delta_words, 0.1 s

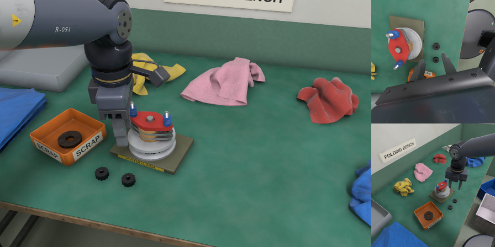R -122 421 481, 1 100 0, 2 0 -100, 44. Camera 559, 0 64 77, 100 0 0

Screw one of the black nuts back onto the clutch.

R left 5 down 45 near 12 ccw 7
